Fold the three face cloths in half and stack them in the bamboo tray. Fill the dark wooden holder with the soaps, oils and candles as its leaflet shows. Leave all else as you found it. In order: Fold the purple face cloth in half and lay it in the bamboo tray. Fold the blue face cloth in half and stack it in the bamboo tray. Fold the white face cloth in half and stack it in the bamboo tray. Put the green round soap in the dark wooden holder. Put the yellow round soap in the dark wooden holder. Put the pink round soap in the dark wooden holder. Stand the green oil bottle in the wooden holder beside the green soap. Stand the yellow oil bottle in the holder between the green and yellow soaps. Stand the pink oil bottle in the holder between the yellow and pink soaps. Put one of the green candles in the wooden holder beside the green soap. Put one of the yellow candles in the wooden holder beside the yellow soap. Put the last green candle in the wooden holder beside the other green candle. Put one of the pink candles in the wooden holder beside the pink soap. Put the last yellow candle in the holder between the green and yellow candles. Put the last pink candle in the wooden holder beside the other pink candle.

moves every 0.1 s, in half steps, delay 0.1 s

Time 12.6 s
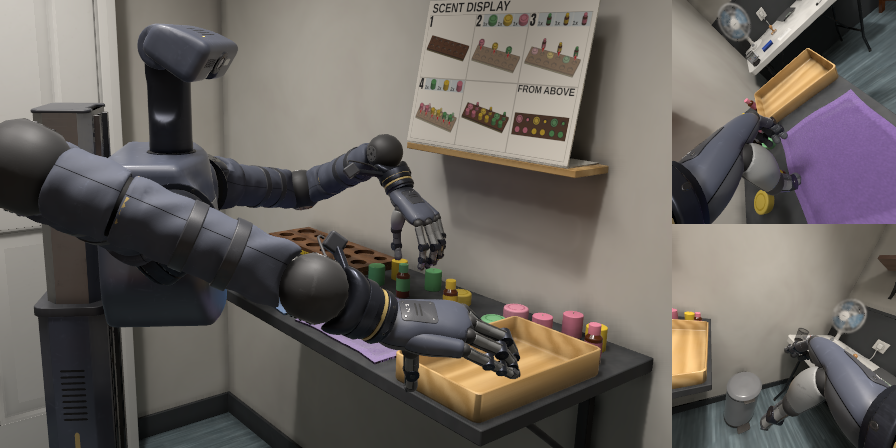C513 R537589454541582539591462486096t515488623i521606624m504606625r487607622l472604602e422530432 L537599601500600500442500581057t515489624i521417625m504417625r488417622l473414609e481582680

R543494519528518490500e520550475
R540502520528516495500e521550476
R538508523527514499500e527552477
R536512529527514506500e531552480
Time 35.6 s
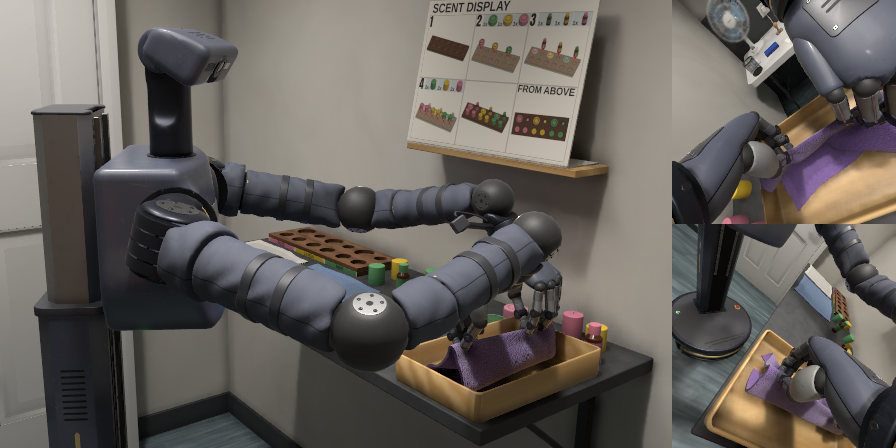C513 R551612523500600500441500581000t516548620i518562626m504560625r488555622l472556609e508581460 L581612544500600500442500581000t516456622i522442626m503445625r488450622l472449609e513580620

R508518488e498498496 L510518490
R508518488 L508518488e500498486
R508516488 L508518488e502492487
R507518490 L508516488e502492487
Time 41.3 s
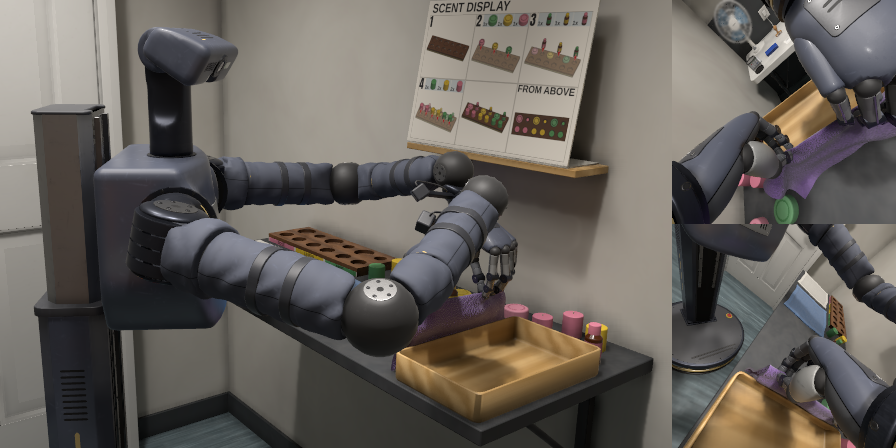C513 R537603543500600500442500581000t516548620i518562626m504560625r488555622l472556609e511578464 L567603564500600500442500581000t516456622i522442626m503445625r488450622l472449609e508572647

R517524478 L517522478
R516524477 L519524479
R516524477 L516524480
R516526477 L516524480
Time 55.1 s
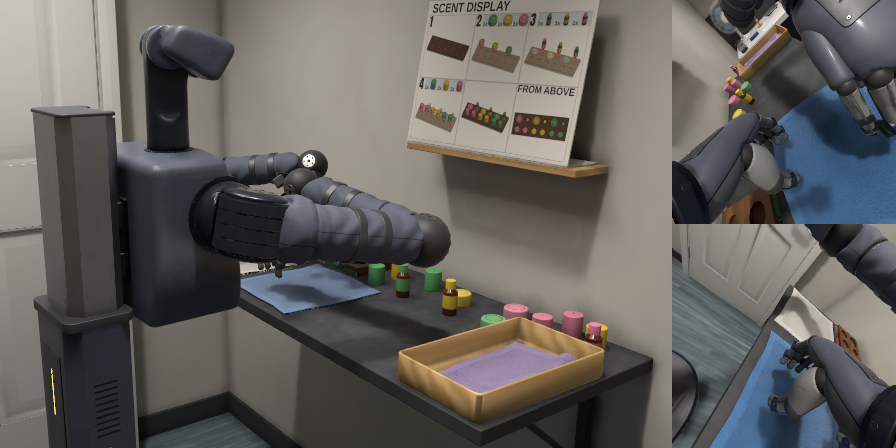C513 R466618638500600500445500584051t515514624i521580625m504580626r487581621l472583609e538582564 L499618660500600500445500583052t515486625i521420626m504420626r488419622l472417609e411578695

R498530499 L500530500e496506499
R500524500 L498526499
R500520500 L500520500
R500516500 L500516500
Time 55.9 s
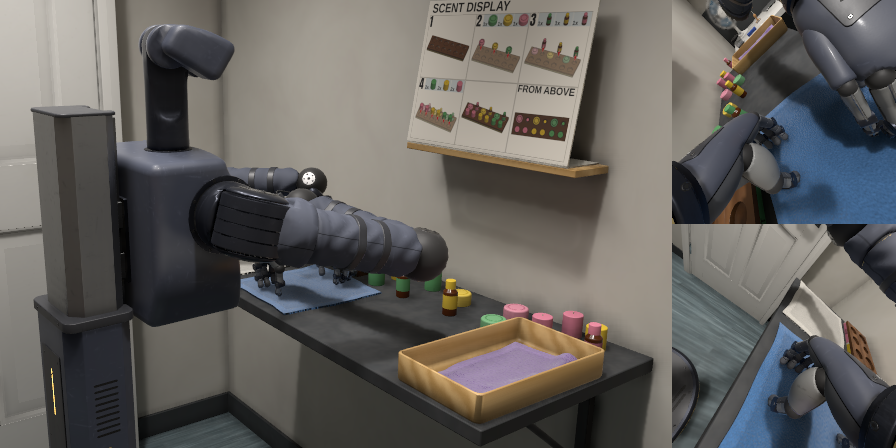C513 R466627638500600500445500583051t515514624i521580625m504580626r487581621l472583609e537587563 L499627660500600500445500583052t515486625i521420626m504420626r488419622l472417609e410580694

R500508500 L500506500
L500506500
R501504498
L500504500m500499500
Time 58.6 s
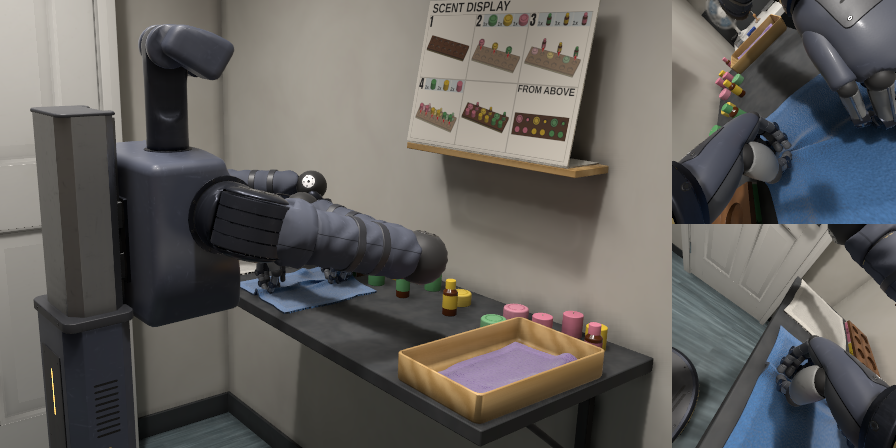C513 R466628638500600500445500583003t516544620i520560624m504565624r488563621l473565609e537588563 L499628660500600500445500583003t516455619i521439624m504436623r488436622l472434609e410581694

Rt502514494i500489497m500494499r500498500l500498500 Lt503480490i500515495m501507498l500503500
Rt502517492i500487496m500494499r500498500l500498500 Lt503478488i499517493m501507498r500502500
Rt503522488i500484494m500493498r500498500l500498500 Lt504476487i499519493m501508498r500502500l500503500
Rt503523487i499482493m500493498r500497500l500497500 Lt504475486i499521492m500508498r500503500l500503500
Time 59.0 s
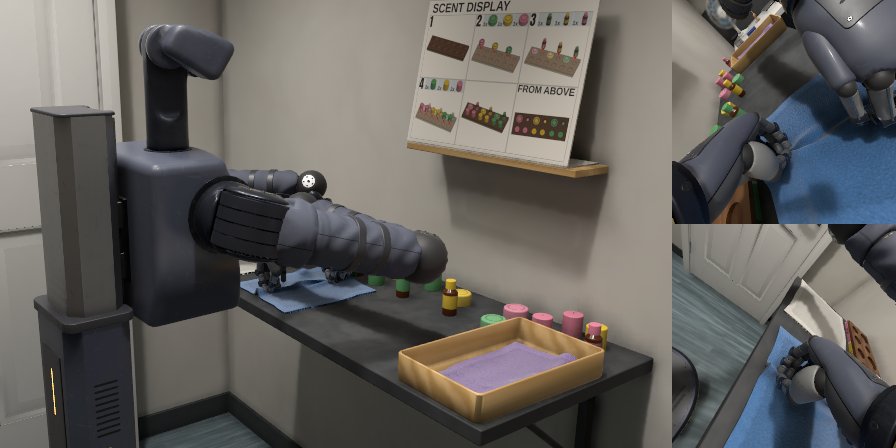C513 R466628638500600500445500583000t516548619i521560624m504560623r488560621l472562609e537588563 L498628660500600500445500583000t516453619i520439624m505439623r488439622l472437609e410581694

Rt504523486i499480492m500492497r500497500l500497500 Lt504475485m500508497
Rt504524485i499478491m500491497r500497500 Lt504474484i499524490m500509496r500503500l500503500
Rl500498500 Lm500510496r500503500
Rt504525484i498477490m501491497r500498500l500498500 Ll500502500
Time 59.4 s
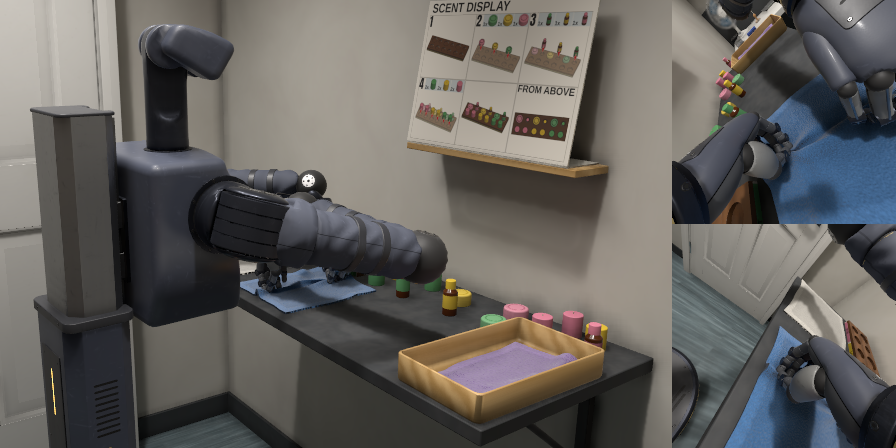C513 R466628639500600500445500583000t518550619i524560625m504557623r488557622l472559609e537588563 L499628660500600500445500583000t517450619i523441625m504440624r488443622l472441609e410581694

Rt503527483i496476490m501492497r500498500l500498500 Lt504474484i497523490m500510496r500502500l500502500
Rm501492497r500498500l500498500 Lt504474483i497523490m501510496r500502500
Rt503527482m500492496r500498500l500498500 Ll500502500
Rt504528481i498474488m500491496r500497500l500498500 Lt505473483i499524489m501511496r500502500
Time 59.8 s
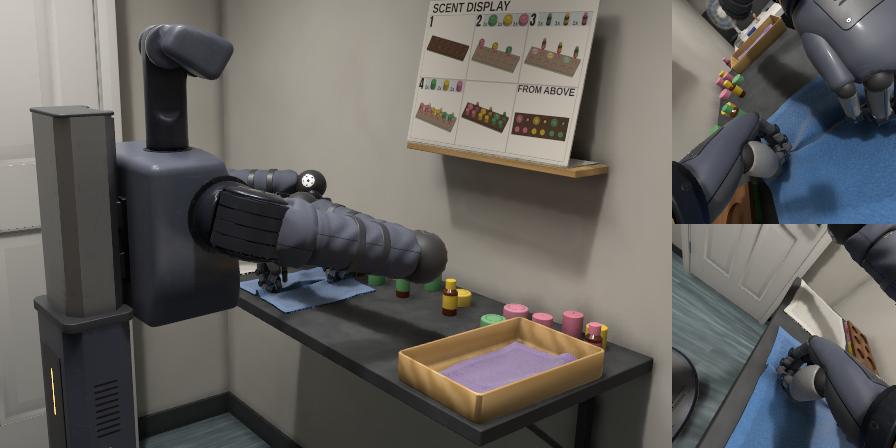C513 R466628638500600500445500583000t516551619i521560625m504556623r488555622l472557609e537588563 L498628660500600500445500583000t516448618i520442625m504443623r488445622l472443609e410581694

Li500524489l501502500
Lt505474483
Rl500499500 Li499525488m500508496r500502500l500502500
Rt504529481 Li499525489
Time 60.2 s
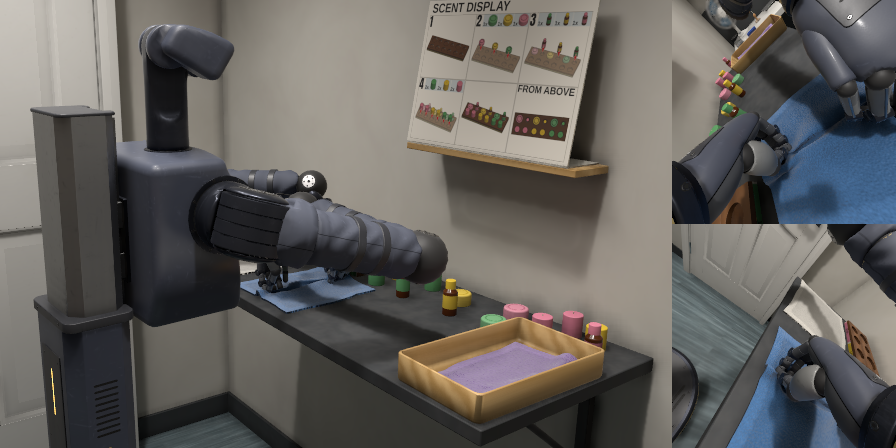C513 R466628638500600500445500583000t517551620i522559625m503554623r488553622l472555609e537588563 L499628660500600500445500583000t515445618i521443625m504447622r488448622l472446609e410581694

Lt500512507i501502501m500498503r500504500l500503500
Lt500510507i500504500m500500503r500505500l500505500
R500500500 L499500502i499506500m500501503
R500496500 L500498500t500505503i499508499m500503501
R500490500r500499500 L500494500i499510498m500505500
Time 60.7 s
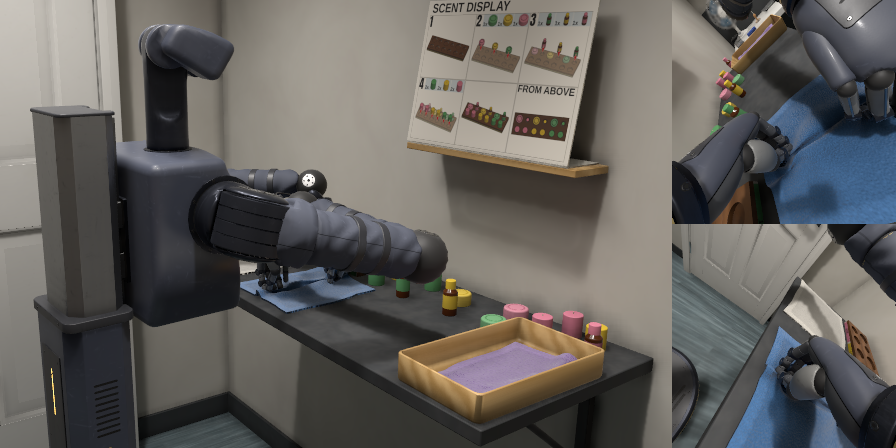C513 R466628638500600500445500583000t517551620i522560626m503554623r488553622l472555609e537587563 L499628660500600500445500583000t515449622i521443627m504448626r488452622l472450609e411581694

R500486500i497473488 L500488500t501500500m500502499
R498484499m501494497 L499482502t502484492i498519492m501506496
R498482499 L498480499t505468481i497527488m501510494
R500480500t504529480m501495498l500499500 L498480499t507463476i497531485m501512493
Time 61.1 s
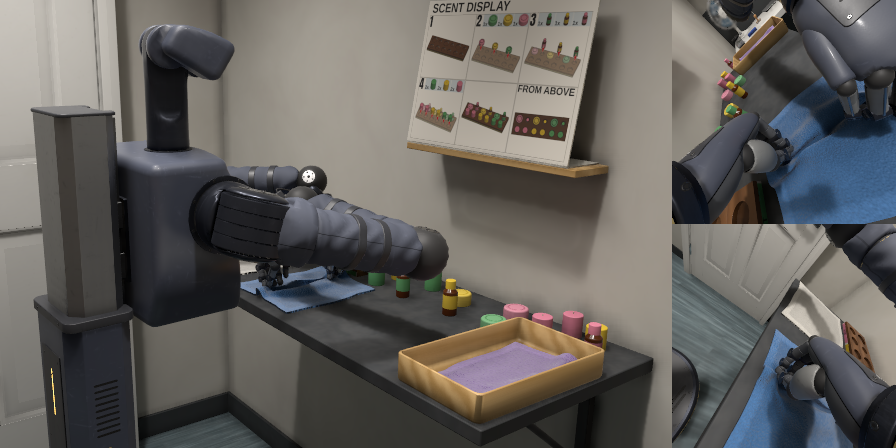C513 R466624638500600500445500583000t517551620i522559626m504551622r488552622l472555609e538586564 L498624660500600500445500583000t514449622i521445627m504450625r488453622l472451609e410579694

R500478500 L500478500t507464476i497530485
R500478500 L501478498
R498486499t504530480 L501486498
Rr500499500 Lt501494496i497512495m498504498r500497500l500498500
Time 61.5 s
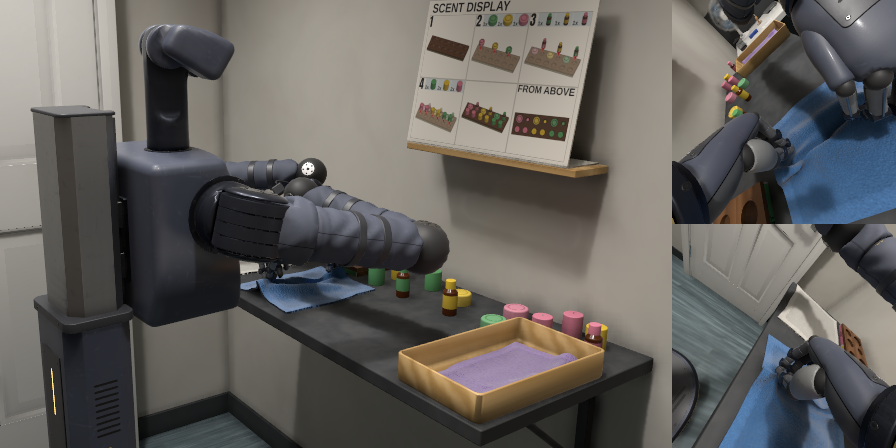C513 R466620638500600500445500583000t517551620i522559626m504551622r488552622l472554609e538583564 L499620660500600500445500583000t516447622i523446627m506450625r488453622l472451609e411578695

Lt501493496i497513495l500496500
Ri497473487 L500500500r500497500
Lt502489494i498514495l500498500
Rt504530479 Lt501494496i499511496m500502499
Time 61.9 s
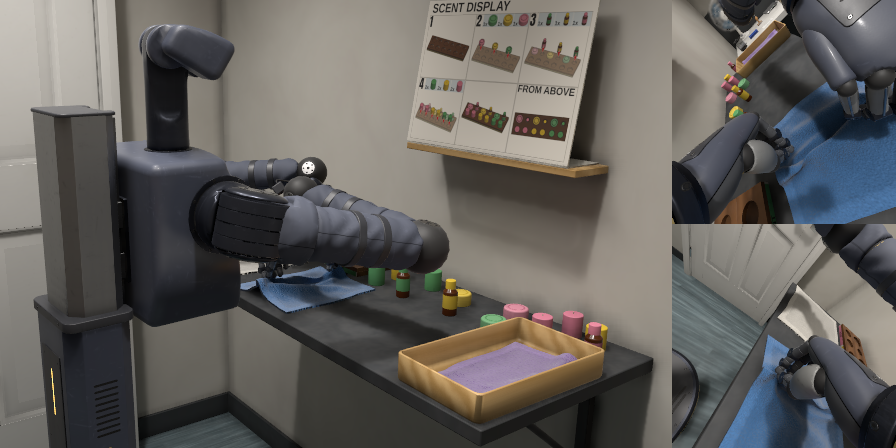C513 R466620638500600500445500583000t517551620i522559626m504551622r488551622l472554609e538583564 L499620660500600500445500583000t514448622i522446627m503451625r488450622l472447609e411578694

Lt500499498i499508498m500501500
Lt500503499i499505498m500500501
Lt499506501i499502500m500499501
hold
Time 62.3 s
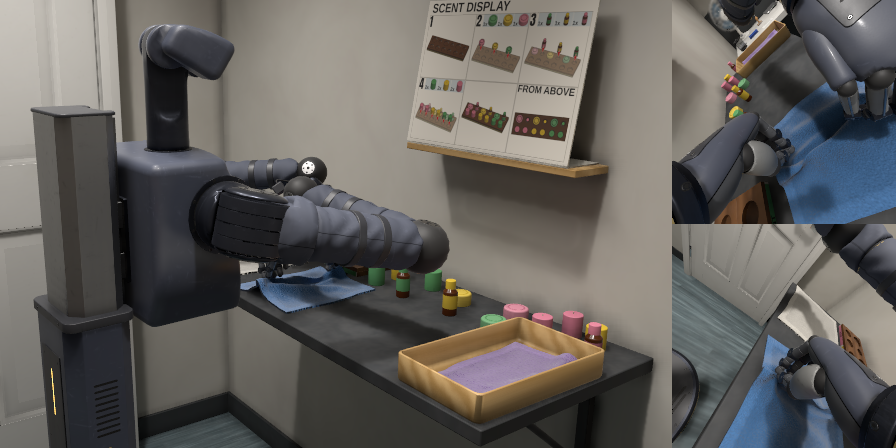C513 R466620638500600500445500583000t517551620i522559626m504551622r488551622l472554609e538583564 L499620660500600500445500583000t515451621i523447626m503452625r488449622l472447609e411578695

Lt499505501i500501500m499497501r500499500l500499500
R500502500 L499502502t498509501i500498500m499494501r500496500l500497500
R500504500 Lt498516502i501492501m499488502r500492500l500493500
R500506500 L496504502t499517502i500492501m500486502r500492499l501493500
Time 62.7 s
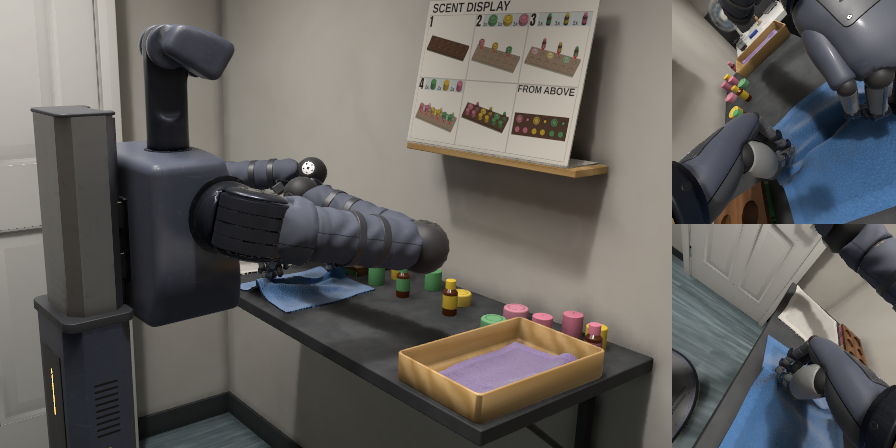C513 R466621638500600500445500583000t517551620i522559626m504551622r488551622l472554609e538584564 L498621660500600500445500583000t513459622i523447626m503447626r488446622l472444609e411578695

R501506498502500501500 L495504504i500490500m500491500r500493500l500493500
R501506498 L495504504498500499500t501508501i500487501m501493500r500492500l500492500
R500506500 L496506502t501505501i499489500m501495499r500493500l500492500
R500508500 L496506502t501506501i499492499m501494500r500493500l500492500
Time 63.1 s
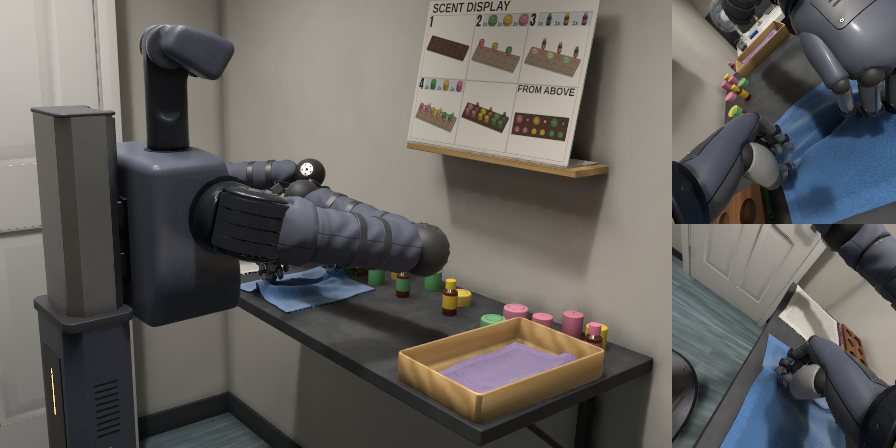C513 R466622638500600501445499583000t517551620i522559626m504551622r488551622l472554609e538585564 L498622661500600499445501583022t514472623i523434628m503436626r488436621l472434609e409579695

R500508500502500501500 L497506505t501505500i499496498m500494499r500494500l500494500
R500508500 L497506505t501505501i499496499m500494500r500494500l500494500
R500508500 L498506503t500505501i499495500m500494500r500494500l500494500
R500508500 L497506501t501505501i499495499m501495500r500494500l500494500
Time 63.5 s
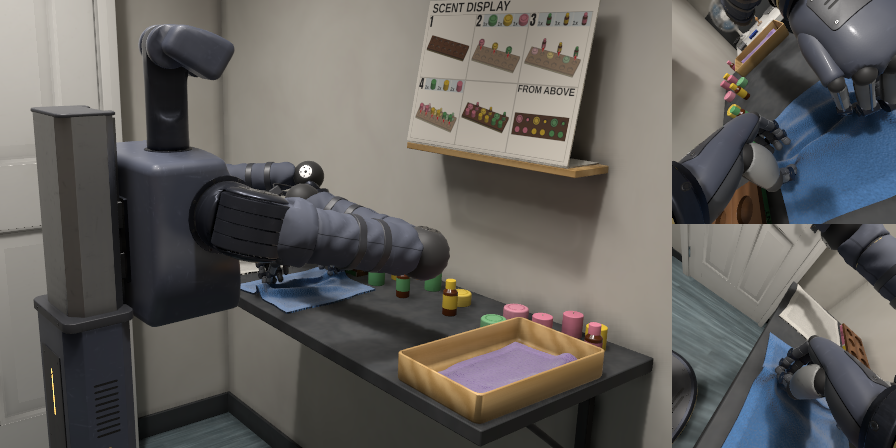C513 R466624638499600502445498583000t517551620i522559626m504551622r488551622l472554609e538586563 L497623662500600499445501583033t515477624i522429626m503429626r488429621l472427609e409579695

R500508500 L497508501
R500510500 L500510500
R500510500 L500512500t500501500i500499500m500499500
R501510498 L501514498
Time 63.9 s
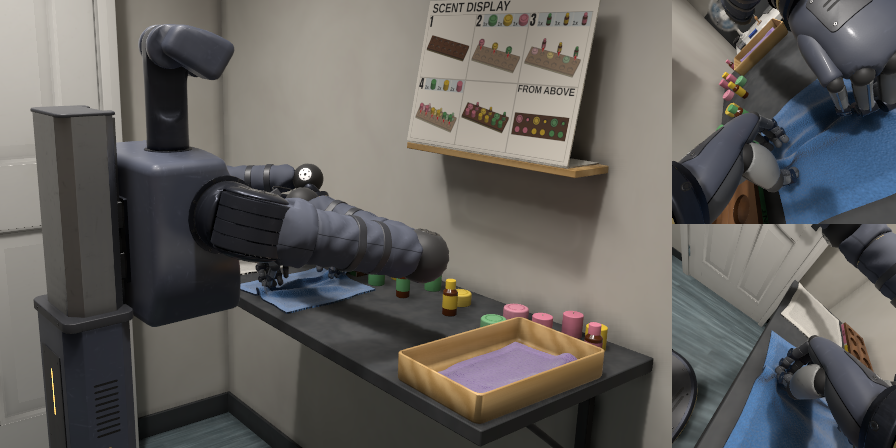C513 R466626638499600501445498583000t517551620i522559626m504551622r488551622l472554609e538587563 L497625662500600499445501583041t515481624i521425625m504425625r488424621l472423609e408580695

R500510500 L500514500
R500510500 L500514500
R500510500m500495497 L500512500
L500508500
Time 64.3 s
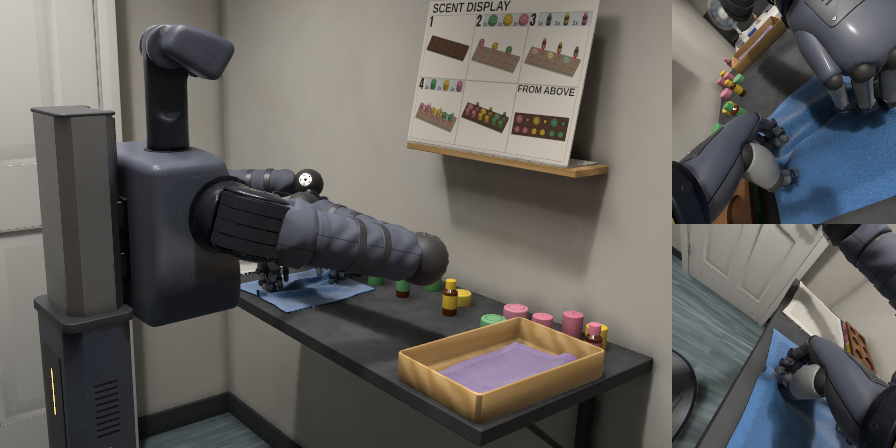C513 R466628639499600502445498583000t517551620i522559626m504551622r488551622l472554609e537588562 L497628662500600499445501583042t515481624i521425625m504425625r488424621l472422609e408582694

R501506498t503527483i497475489m500496498 Lt500503500i500498500m500497500r500498500l500498500
Rt501512494i498483494m500500501r500503500l500502500 L500504500i500497500
R500506500t498494502i498493498m500504503r500505500l500504500 Lt500503500
Rt498487504i498497499m500506503r500505500l500505500 Lt500503500i500497500m499497500
Rt498485504i499496499m500507503r500505500 Lt500504500i500497500
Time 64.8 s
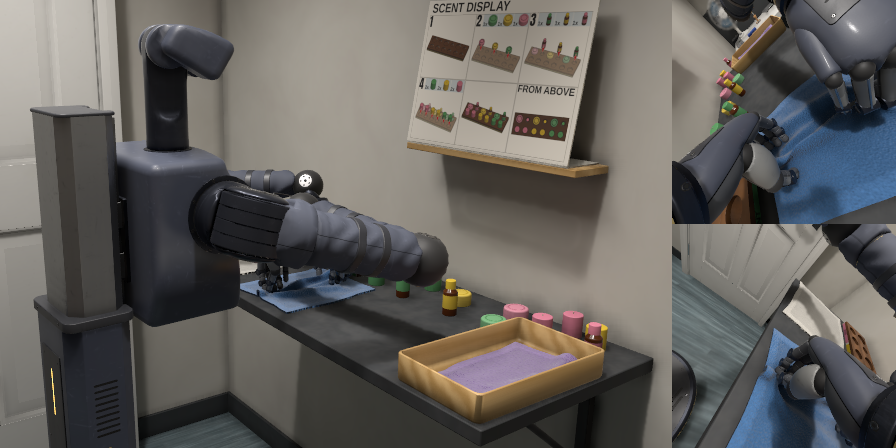C513 R466628639499600502444498583000t516548621i522559626m504551623r488554621l472556609e537589562 L497628662500600499445501583044t515482624i521424625m504424625r488423621l472421609e408582694

Rt498487503m500506503r500502500
Rt499488502i500501500m500507502r500503500l501502500 Lt500506500i500495500m500495500r500497500l500497500
Rt499489501 Lt500507500i500495500
Rm500506501 Li500495500r500498500
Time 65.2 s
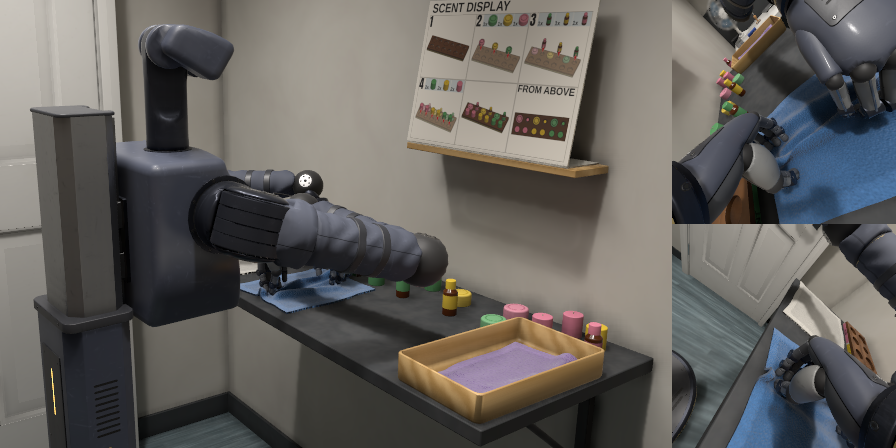C513 R466628639499600502445498583004t515537624i521556625m504556625r488557621l472559609e537589562 L497628662500600499445501583047t515483624i521422625m504422625r488422621l472420609e408582694

Ri500502500l500501500 Lm500497501
R500504500t500492501i500504500m500506501r500502500l500503500 Lt500507501i501495501m500495501r500498500l500498500
Ri500505500
R499504502t500491501i500507500m500507501r500503500l500504500 Lt500508500i501493500m500493500r500496500l500496500
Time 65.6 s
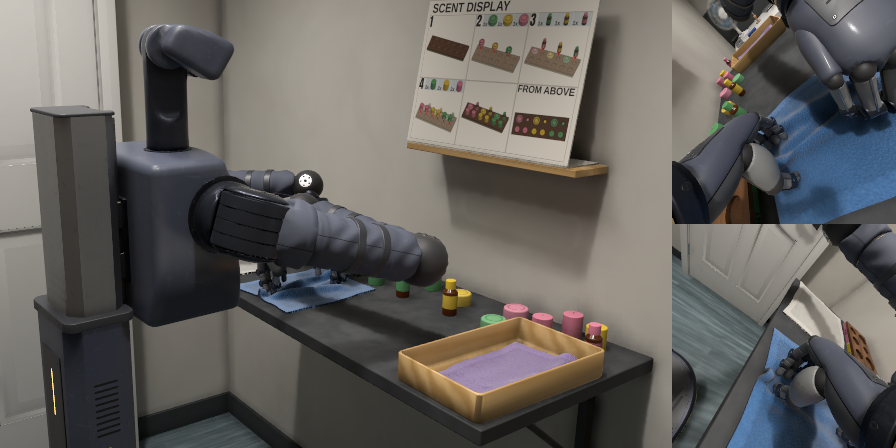C513 R466628639499600502445498583011t514532624i521557625m504560625r488559621l473561609e537589562 L497628662500600499445501583054t515488624i521418625m504419625r488420621l472417609e408582694

Ri500507500 Lt500507499
R499504502t501490500i500508500m500507500r500504500l500503500 Lt500509499i500493499m500493500r500496500l501498500
Rt501491501m500506501l500502500 Lr500497500l500498500
R499504502t501490501i500507501m500508501r500504500l500504500 Lt500508500i499494500m500493501r500496500l501498500
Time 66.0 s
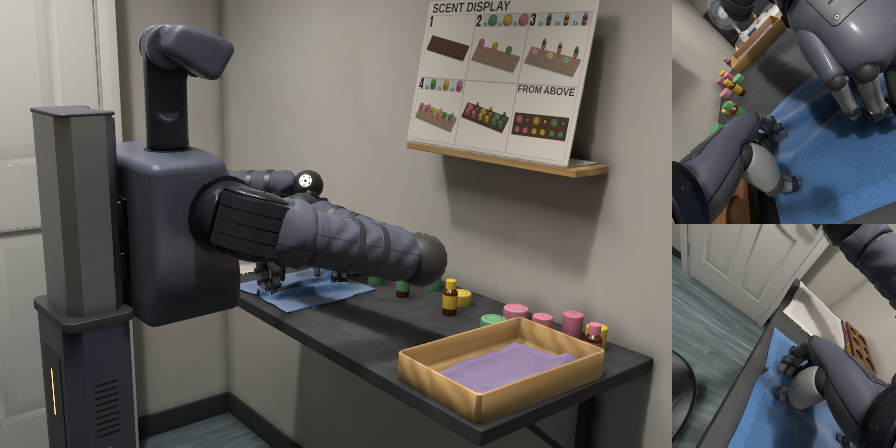C513 R466628639499600502445498583023t515528624i521565624m504565625r488563621l473565609e537589563 L497628662500600499445501583068t515495624i521412625m504412625r487415621l472413609e408582694

R499504502499500502500t501496501m500504501r500500501l500501500 Lm500494500r500497500
Rt501496500i500504500m500503500r500499500 Lt500507499i500494500m500493500r500496500l500496499
R500504500t500498500i500501500m500501500r500501500l500501500 Lr500497500
R499504502r500505500l500504500 Lt500506500i500495500m501493500r500496500l499495498
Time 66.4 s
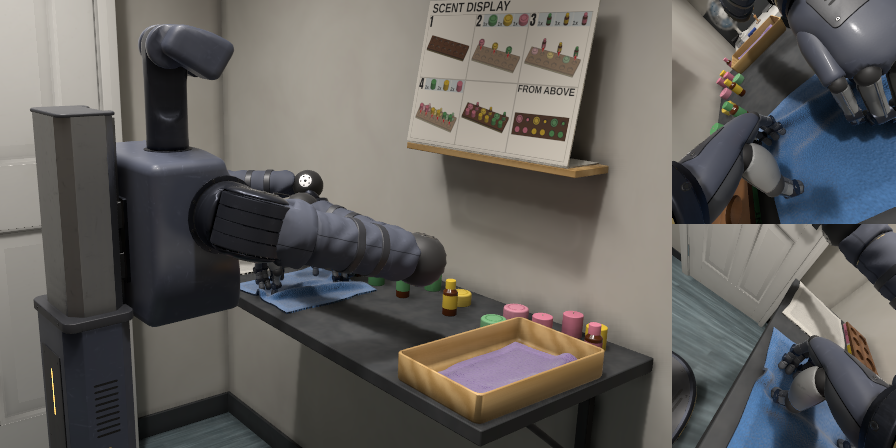C513 R465628640499600502445498583029t515525624i521570625m504569625r488565622l473567609e537589563 L497628662500600499445501583078t515500624i521407625m504408625r487411621l473411609e408582694

Rr500506500l500505500 Lt500504500i500497500r500497500l500497499
R499504502t500497501i500502501m500504501r500506500l500506500 Lt500504500i500496500m500493500r500495500l500496498
R498504503t500496501i500503501 Lt500501500i500498500m500497500r500499500l500498499
Rt500494501i501506501m500507501r500504500l500504500 Li500498500m500497500
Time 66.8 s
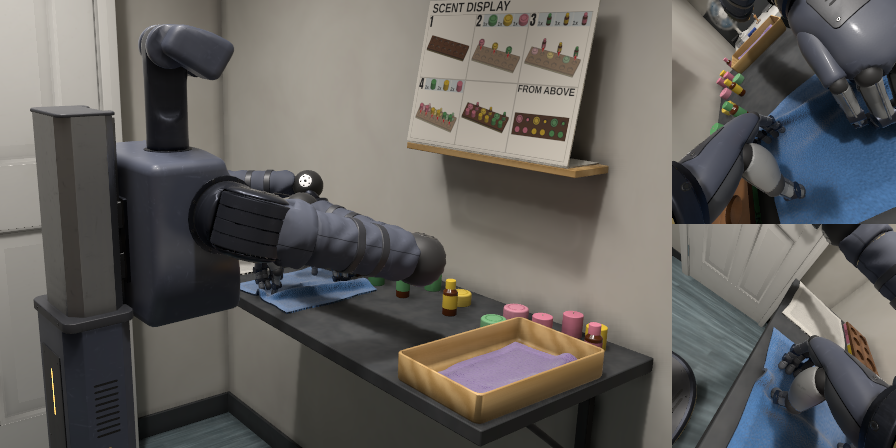C513 R465628640499600501445498583030t515524624i521570625m504569625r488570622l473572609e537589564 L497628662501600499445501583086t515504624i521403625m505403625r487407622l473407608e408582694

R499504502t501494500m499507500 Lt500499500i500500499m500499500r500499500l499497499
R499504502t501494500i501506500 Li500501500m499500500r500497500l499494498
Rt501494500i500504500m499505500 Lt500499500r500496500
hold
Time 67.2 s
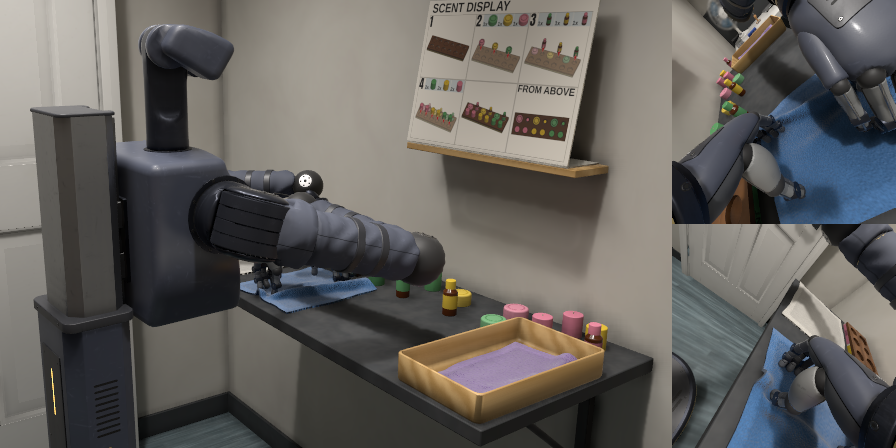C513 R465628640499600502445498583038t515521624i522574626m504575625r487574622l472576609e536589564 L497628662500600499445501583087t515504624i521402625m504403625r487405622l472406607e408582694

Rt501495500 Li500502500
Rt501492500i500503499m501503500r500502500l500502500 Lt501501501i500499500m500498500r500497500l500497498
Ri500503500 L500504500500500500500r500498500
Rt501492501m501502501l500502500 Lm500497500
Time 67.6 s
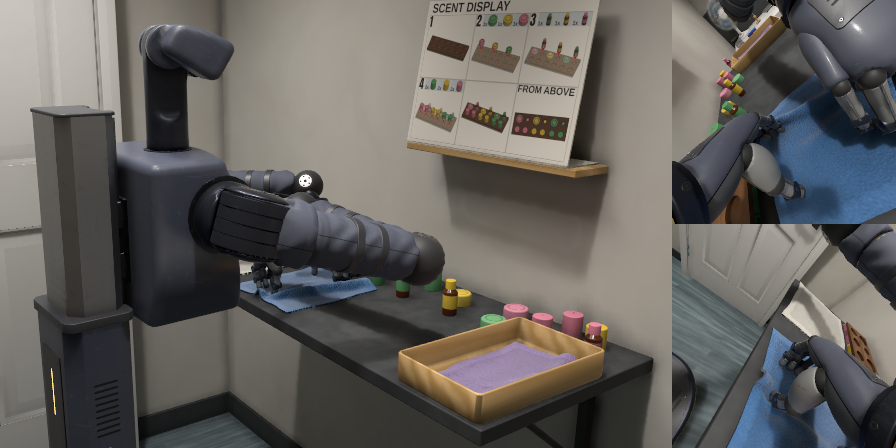C513 R465628641499600502445498583045t515518624i521577625m504578625r487576622l472577609e536589564 L497628662501600499445501583087t515504625i521402625m504403625r487401622l473404606e408582694

Rt500497500m500502500r500498500l500498500
R500504500t500508500i500497500m500499500r500497500l500497500 Lm499496500
Rt501515498i499493499m500496499r500497500 Lt500502499i500499500
Rt501520497i499490499m500495500
Rt501517497r500498500l500499500 Lt500503499
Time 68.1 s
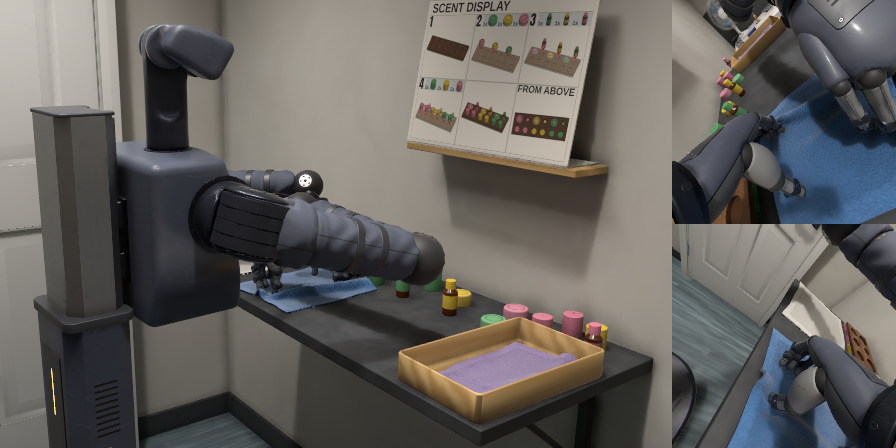C513 R465628640499600501445498583038t516523624i521574625m504577625r487573622l472575609e536589564 L497628662501600500445501583088t515504625i521401625m504401625r487401622l473404607e408582694

Rt500508498i500496499r500499500 Lt501505499i500496500m500494500r500497500l499495498
R500502500t499495501i500502500m500501500r500502500l500502500 Lt501506499
Rt499484503i501507501m500503501r500505500l500505500 Lm500495500r500498500
Rt499482503i501508501r500506500l500506500 Lt500504499
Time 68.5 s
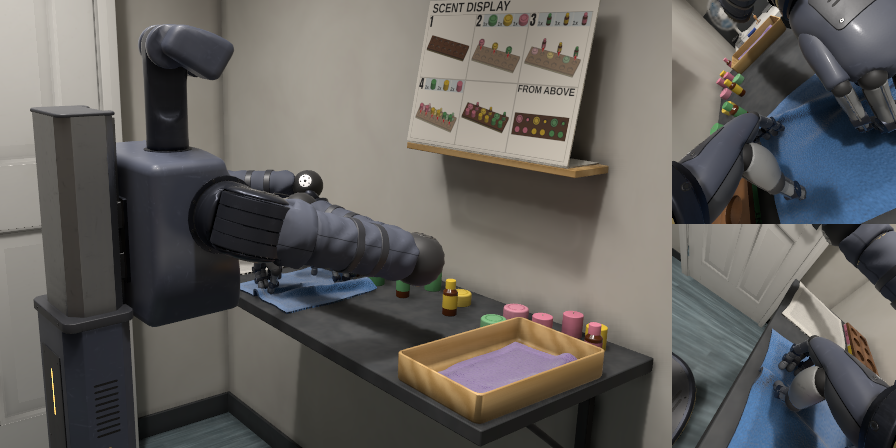C513 R465628641499600502445498583025t516532622i520570624m504575625r487573622l472575609e536589564 L497628662501600499445501583094t515507624i521398626m504398625r487398622l472400605e408582694

Rt499483502i501508501m500504501
Rt500486501i500507500
Rt500488500m500504500
Rt500490500
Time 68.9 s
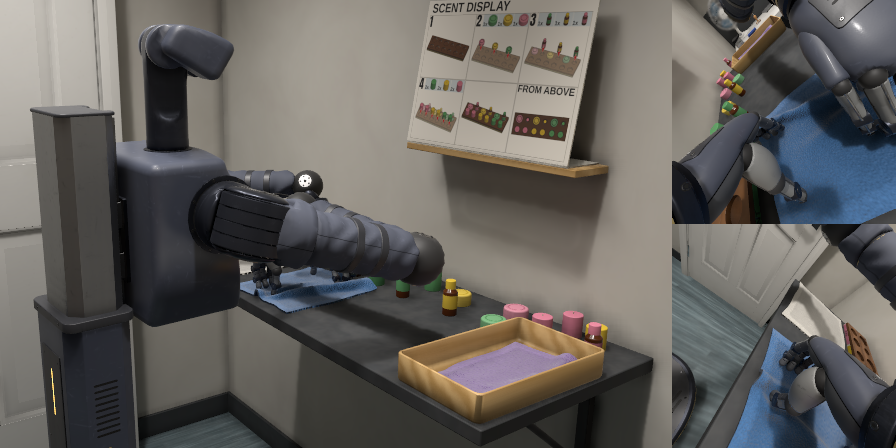C513 R465628641499600502445498583043t515519624i521578625m504576625r487578622l472580609e536589564 L497628662501600499445501583096t515509624i521398626m504398625r487398622l472400605e408582694

R501500498t500491500i500502500m500503500 L500500500t500499501i500501500m501500500
R501496498 L500494500
R500488500m500503500r500501500 L501488498t500496501i500498499r500504500l500502501
R500480500t500504500i500499500m500499500r500496500l500496500 L499480497t500489502i500499500m500502500
